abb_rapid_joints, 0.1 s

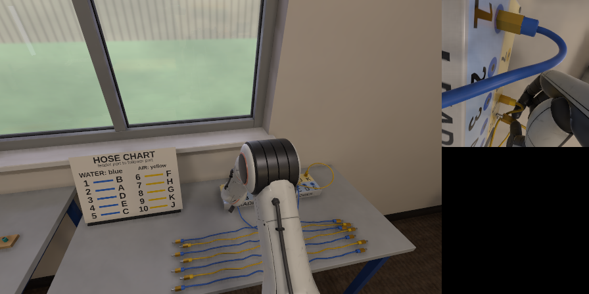R joints 1 38 110 -149 57 69, 750 -191 80, 25 -88 -40, 97 25 5, 0, tips 21 52 156, 26 78 159, 9 64 88, -14 62 79, -31 60 72. Torso joints 469. Base. Camera 29 140 774, 82 -15 -56, -18 -98 0
MoveAbsJ [0.8,38.5,110.3,-149.3,56.9,69.1], vmax, fine, tool0;
g_MoveTo 0.0;
Set_thumb [20.7,51.7,155.9];
Set_index [26.3,77.7,159.4];
Set_middle [9.0,64.5,88.3];
Set_ring [-14.4,61.9,79.0];
Set_little [-31.4,59.6,71.6];
Set_torso [468.6];
Set_base [0.0,0.0,0.0];

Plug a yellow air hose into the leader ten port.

MoveAbsJ [0.9,38.9,110.1,-149.6,57.1,69.3], vmax, fine, tool0;
Set_thumb [26.8,76.2,142.4];
Set_index [30.7,54.1,142.8];
Set_middle [9.0,64.4,87.9];
Set_ring [-14.6,62.0,78.8];
Set_little [-30.9,59.6,72.1];
